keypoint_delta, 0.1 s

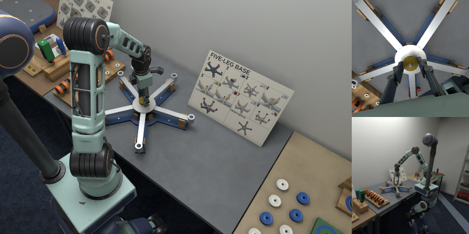R -113 971 817, 0 100 0, 47 1 -88, 46. Base. Camera 1091, 3 80 59, 100 -4 0

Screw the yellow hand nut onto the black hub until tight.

R502501499527500496469500500 B500500500
